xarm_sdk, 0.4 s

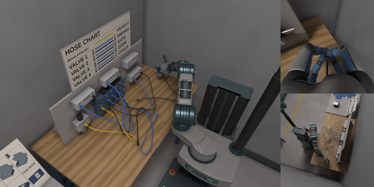R -493 -579 88, -37 -70 -61, -43 71 -56, 10, tips 0 -11 151, 6 0 148, 0 18 155, -18 0 154. Base. Camera 788 41 1146, -62 -39 -69, -54 84 1
arm.set_servo_cartesian([-493.0, -579.4, 87.8, -137.6, -34.0, -176.1])
arm.set_gripper_position(53)
arm.move_thumb(0.0, -11.2, 150.9)
arm.move_index(6.0, 0.0, 148.1)
arm.move_middle(0.0, 17.8, 154.5)
arm.move_ring(-18.0, 0.0, 154.2)
base.move(0.0, 0.0, 0.0)

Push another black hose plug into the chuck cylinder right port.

arm.set_servo_cartesian([-436.1, -569.1, 163.8, -137.2, -33.9, -164.3])
arm.set_gripper_position(0)
arm.move_thumb(0.0, -1.7, 145.5)
arm.move_index(-7.8, 0.0, 138.4)
arm.move_middle(0.0, -11.1, 134.6)
arm.move_ring(10.9, 0.0, 135.5)
